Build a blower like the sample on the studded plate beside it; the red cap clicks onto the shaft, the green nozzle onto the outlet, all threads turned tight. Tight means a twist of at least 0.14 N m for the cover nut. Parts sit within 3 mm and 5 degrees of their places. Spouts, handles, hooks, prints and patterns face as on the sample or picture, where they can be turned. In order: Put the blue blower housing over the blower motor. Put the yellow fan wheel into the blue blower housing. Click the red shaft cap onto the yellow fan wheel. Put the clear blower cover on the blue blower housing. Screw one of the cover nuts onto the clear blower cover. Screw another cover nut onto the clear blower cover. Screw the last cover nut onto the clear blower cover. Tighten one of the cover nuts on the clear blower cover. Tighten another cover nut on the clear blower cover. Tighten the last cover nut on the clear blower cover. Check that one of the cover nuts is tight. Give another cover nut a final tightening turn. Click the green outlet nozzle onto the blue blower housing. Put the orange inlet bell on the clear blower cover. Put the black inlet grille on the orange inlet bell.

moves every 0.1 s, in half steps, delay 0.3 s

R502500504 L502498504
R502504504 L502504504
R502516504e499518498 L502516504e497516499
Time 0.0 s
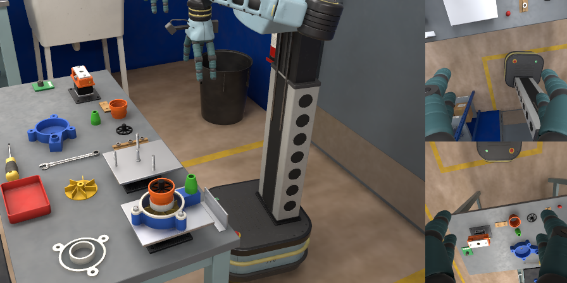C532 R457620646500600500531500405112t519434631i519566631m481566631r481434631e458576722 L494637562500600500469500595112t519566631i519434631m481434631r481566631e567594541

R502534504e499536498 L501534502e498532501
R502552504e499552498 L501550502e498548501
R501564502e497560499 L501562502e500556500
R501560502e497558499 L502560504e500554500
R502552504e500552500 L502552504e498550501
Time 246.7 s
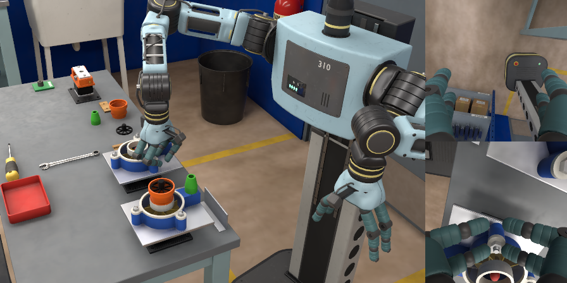C532 R470684513500600500444500417013t519485610i519514609m481514609r481485609e469609588 L570658426500600500436500577112t519566631i519434631m481434631r481566631e645615433

R495500522500360500500e501506517
R490500520500362500500e501506517
R488500517500368500500e501504513
R487500515500380500500
R489498510500410500500
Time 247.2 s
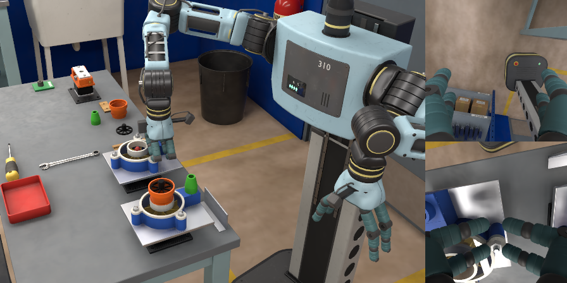C532 R470684518500600499541500409013t519485610i519514609m481515609r481485609e469611593 L570658426500600500436500577112t519566631i519434631m481434631r481566631e645615433

R494498507500446500500
hold
hold
R501500502
hold
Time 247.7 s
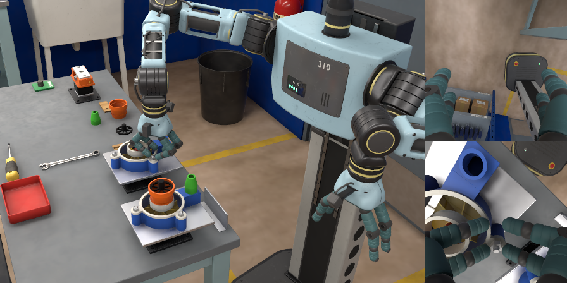C532 R468684520501600500593499463013t519485610i519514609m481515609r481485609e469612595 L570658426500600500436500577112t519566631i519434631m481434631r481566631e645615433

Rt500505500i500495500m500495500r500505500
hold
R501500502501502502500t500505500i500495500m500495500r500505500
R503500501500504500500t500505500i500495500m500501500r500499500
R503500501500512500500t500505499i500495500m500501499
R506500499500538500500t500501499i500499500m500498499r500502499
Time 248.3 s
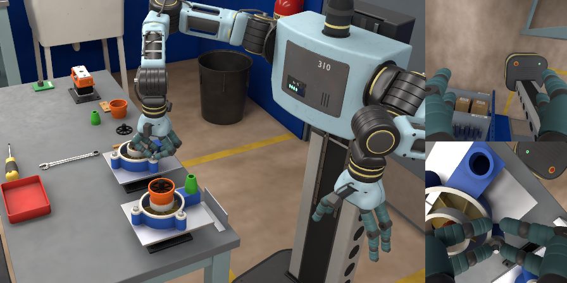C532 R468684520500600500594500466005t519490610i519511609m481512610r481488610e469612595 L570658426500600500436500577112t519566631i519434631m481434631r481566631e645615433

R511500495500568500500t500500499i500499498m500495498r500505498
R514500491500598500500t500500499m500496498e499494487
R515500489500620500500t500502498i500497497m500495497r500505497e499490483
R513502485500632500500
R509502482500638500500t500502498i500497498m500495497r500506497
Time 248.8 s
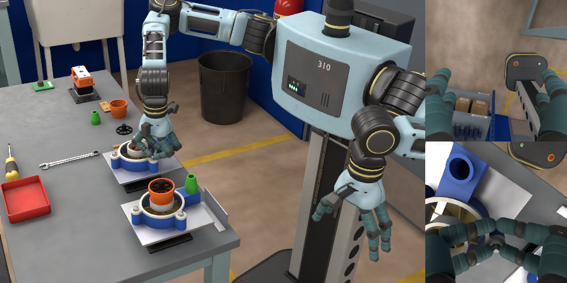C532 R469684520500600500582500443000t519493609i519507609m481511609r481489609e469612595 L570658426500600500436500577112t519566631i519434631m481434631r481566631e645615433

R506502480500638500500t500501500i500499500m500497499r500503499
R501502479500636500500e498496472
R499502483499626498500e500490476
R498502486499608498500e500492480
R498502490499572498500
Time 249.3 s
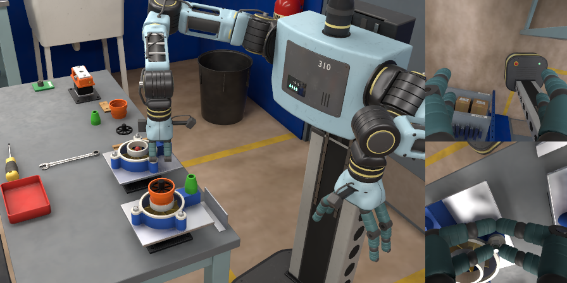C532 R471684516499600500501500400000t519493608i519507608m481510608r481489609e469611591 L570658426500600500436500577112t519566631i519434631m481434631r481566631e645614433

R498502496i500499499
hold
hold
hold
R501502502500500500500
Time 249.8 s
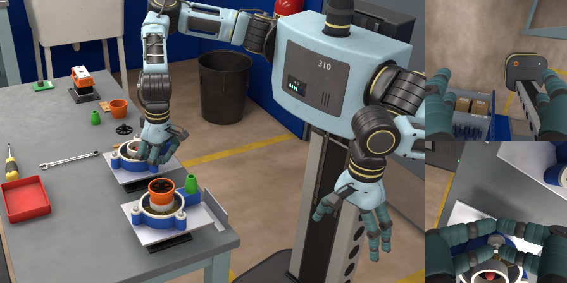C532 R470684513500600500445500417000t519493608i519507608m481510609r481490609e469609587 L570658426500600500436500577112t519566631i519434631m481434631r481566631e645614433

hold
hold
hold
Rt500500499m500498499
Rt500498500i500502500m500500499r500500499
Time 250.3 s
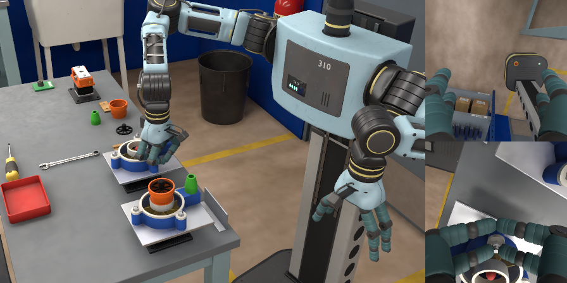C532 R470684513500600500444500417000t519494608i519507608m481510608r481490609e469609587 L570658426500600500436500577112t519566631i519434631m481434631r481566631e645614433

Rt500494500i500506500m500503500r500498500
Rt500493501i500507501m500504501r500496501
Rm500505501r500496501
Rm500503501r500496501
R502496504r500498500
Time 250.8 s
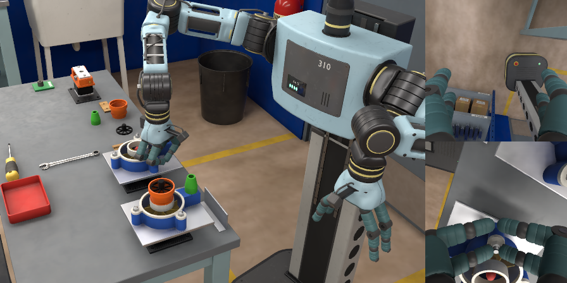C532 R470684513500600500444500417004t519490608i519510608m481511608r481489608e469609587 L570658426500600500436500577112t519566631i519434631m481434631r481566631e645614433

R502482504i500501500
R502474504498492501500r500501500
R502476504500470500500
R502484504500444500500
R502492504500416500500
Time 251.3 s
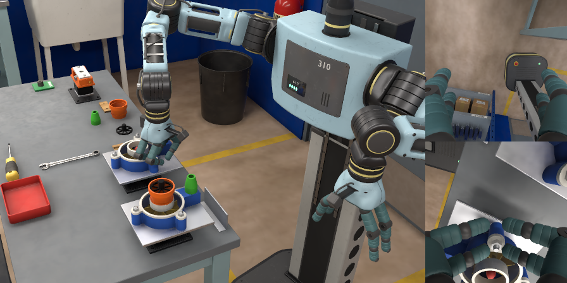C532 R470683513500600500444500417012t519486609i519514609m481515609r481485609e469609587 L570658426500600500436500577112t519566631i519434631m481434631r481566631e645614433

R501496506500398500500e500504504
R503496505500384500500
R503496505500378500500e500502500
R502498504500374500500
R502498504500374500500
